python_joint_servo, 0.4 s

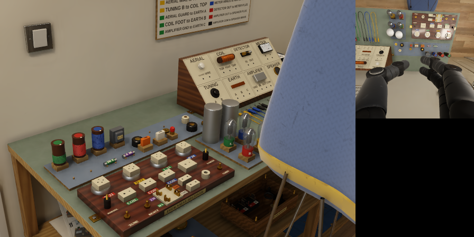R joints 134 27 -120 112 -68 32 81, 688 -107 515, 0 0 -100, 2 100 0, 26, tips 0 -25 177, 15 23 178, -15 23 178. Torso joints 848. Base. Camera -166 665 670, 65 -62 -44, -68 -73 4
arm.servo_j([2.335, 0.479, -2.102, 1.955, -1.191, 0.566, 1.419])
arm.gripper.move(0.026)
arm.move_thumb(0.000, -0.025, 0.177)
arm.move_index(0.015, 0.023, 0.178)
arm.move_middle(-0.015, 0.023, 0.178)
torso.move(0.848)
base.move(0.000, 0.000, 0.000)

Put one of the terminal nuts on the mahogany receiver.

arm.servo_j([2.213, 0.487, -2.156, 1.977, -1.119, 0.412, 1.507])
arm.move_thumb(0.000, -0.025, 0.176)
